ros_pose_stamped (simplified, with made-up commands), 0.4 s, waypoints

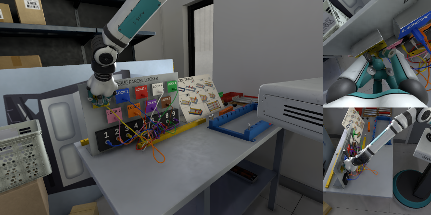R 579 579 240, 63 19 -75, -66 -36 -65, 26, tips 0 17 119, 12 4 144, -15 -21 74, 13 -15 96, -11 5 144. Base. Camera -130 504 386, 94 -23 -27, -26 -96 -7
pose: {position: {x: 0.5790, y: 0.5789, z: 0.2398}, orientation: {x: -0.792, y: 0.498, z: -0.233, w: 0.267}}
gripper: {position: 0.0257}
thumb: {thumb_x: 0.0000, thumb_y: 0.0167, thumb_z: 0.1195}
index: {index_x: 0.0116, index_y: 0.0045, index_z: 0.1443}
middle: {middle_x: -0.0152, middle_y: -0.0214, middle_z: 0.0739}
ring: {ring_x: 0.0126, ring_y: -0.0150, ring_z: 0.0963}
little: {little_x: -0.0113, little_y: 0.0045, little_z: 0.1439}
base: {forward: 0.0000, left: 0.0000, turn_left: 0.000}

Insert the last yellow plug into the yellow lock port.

pose: {position: {x: 0.5814, y: 0.5797, z: 0.2407}, orientation: {x: -0.791, y: 0.498, z: -0.233, w: 0.267}}
gripper: {position: 0.0322}
thumb: {thumb_x: 0.0000, thumb_y: 0.0278, thumb_z: 0.1011}
index: {index_x: 0.0006, index_y: 0.0013, index_z: 0.1377}
middle: {middle_x: -0.0133, middle_y: -0.0190, middle_z: 0.0891}
ring: {ring_x: 0.0120, ring_y: -0.0168, ring_z: 0.0932}
little: {little_x: -0.0015, little_y: 0.0019, little_z: 0.1383}
base: {forward: 0.0001, left: 0.0001, turn_left: 0.000}
